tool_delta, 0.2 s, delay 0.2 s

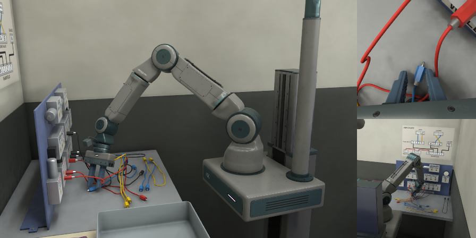R -324 528 1167, -18 89 -41, -92 1 40, 30. Base. Camera 555, 0 23 97, 100 1 0

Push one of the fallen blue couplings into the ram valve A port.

R496502508500500500500 B500500500
